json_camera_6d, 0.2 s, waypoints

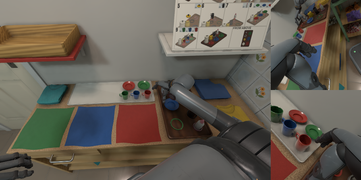R 152 27 746, -12 67 73, -37 -71 60, 96, tips 17 -13 122, 29 106 123, 6 107 125, -13 40 66. L -370 266 327, 0 67 75, -79 45 -41, 96, tips 17 13 122, 29 -106 123, 6 -107 125, -18 -107 121. Base. Head -28 48. Camera 659, 0 -67 -74
{"right": {"position": [0.152, 0.027, 0.746], "rotation": [-0.921, 0.198, -0.334, -0.370, -0.712, 0.597], "gripper": 0.096, "thumb": [0.017, -0.013, 0.122], "index": [0.029, 0.106, 0.123], "middle": [0.006, 0.107, 0.125], "ring": [-0.013, 0.040, 0.066]}, "left": {"position": [-0.370, 0.266, 0.327], "rotation": [0.612, 0.591, -0.525, -0.791, 0.455, -0.410], "gripper": 0.096, "thumb": [0.017, 0.013, 0.122], "index": [0.029, -0.106, 0.123], "middle": [0.006, -0.107, 0.125], "ring": [-0.018, -0.107, 0.121]}, "base": [0.000, 0.000, 0.000], "head": [-0.490, 0.839]}

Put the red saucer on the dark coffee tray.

{"right": {"position": [0.085, -0.002, 0.767], "rotation": [-0.806, 0.422, -0.416, -0.591, -0.620, 0.516], "gripper": 0.096, "thumb": [0.017, -0.013, 0.122], "index": [0.029, 0.107, 0.123], "middle": [0.006, 0.107, 0.125], "ring": [-0.013, 0.040, 0.066]}, "left": {"position": [-0.370, 0.266, 0.327], "rotation": [0.609, 0.593, -0.528, -0.793, 0.452, -0.407], "gripper": 0.096, "thumb": [0.017, 0.013, 0.122], "index": [0.029, -0.106, 0.123], "middle": [0.006, -0.107, 0.125], "ring": [-0.018, -0.107, 0.121]}, "base": [0.000, 0.000, 0.000], "head": [-0.488, 0.838]}
